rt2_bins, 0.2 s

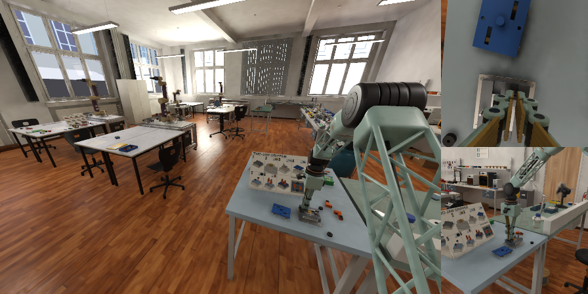R 900 -127 66, 0 0 -100, 99 -15 0, 5. Base. Camera 71 231 761, 90 21 -38, 23 -97 0

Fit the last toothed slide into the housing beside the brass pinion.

0 128 128 126 128 128 128 255 128 128 128
